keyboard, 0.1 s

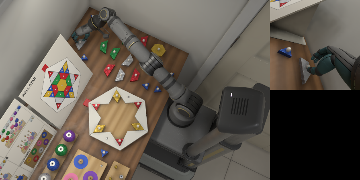R -126 1412 803, -19 98 -5, -95 -19 -24, 24, tips 13 21 104, 20 57 105, 5 58 105. Base. Camera 1461, 10 93 36, 99 -11 0

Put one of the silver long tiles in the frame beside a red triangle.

> f5 x10 thumb 0 2 0 index 0 -2 0 middle 0 -2 0
